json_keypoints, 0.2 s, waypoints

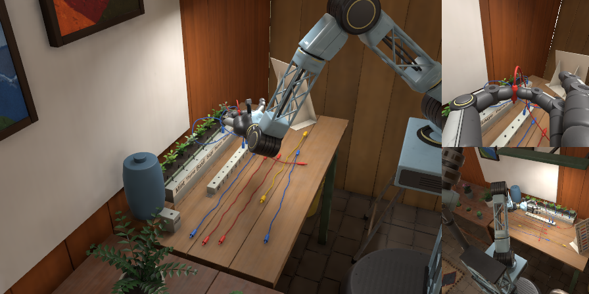R 750 132 1066, 66 -75 -8, -75 -66 0, 5, tips 0 -17 157, 30 95 177, 0 11 159, -30 95 176. Base. Camera 168 1403 1750, 40 -76 -51, -90 -44 -3
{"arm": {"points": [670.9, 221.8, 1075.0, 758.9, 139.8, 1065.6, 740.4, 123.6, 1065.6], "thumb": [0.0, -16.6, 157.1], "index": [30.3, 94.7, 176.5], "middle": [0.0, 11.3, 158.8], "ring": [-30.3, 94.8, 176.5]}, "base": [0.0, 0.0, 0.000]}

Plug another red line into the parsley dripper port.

{"arm": {"points": [764.0, 134.3, 963.4, 874.2, 86.0, 959.5, 864.7, 68.5, 959.5], "thumb": [0.0, -3.7, 149.9], "middle": [0.0, -8.2, 146.3]}, "base": [0.5, 0.0, 0.000]}
